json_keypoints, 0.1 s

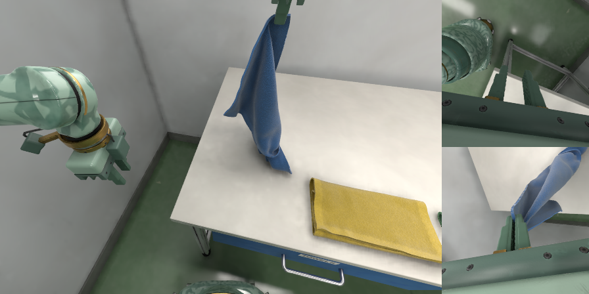R 577 -116 1198, 48 -11 -87, -85 18 -49, 3. L 370 223 955, 1 0 -100, 100 0 1, 26. Base. Head 0 52. Camera 159 0 1321, 62 0 -79, 0 -100 0
{"right": {"points": [519.1, -102.8, 1302.3, 586.7, -117.5, 1203.6, 567.4, -113.5, 1192.4]}, "left": {"points": [368.9, 223.1, 1075.0, 392.9, 223.2, 955.2, 347.1, 223.3, 954.8]}, "base": [0.0, 0.0, 0.000], "head": [-0.001, 0.908]}

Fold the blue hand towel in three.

{"right": {"points": [522.5, -84.9, 1302.9, 589.3, -96.2, 1203.3, 572.1, -93.2, 1193.5]}, "left": {"points": [369.1, 223.2, 1074.9, 393.0, 223.2, 955.1, 347.3, 223.3, 954.7]}, "base": [1.0, 0.9, -0.033], "head": [-0.003, 0.908]}
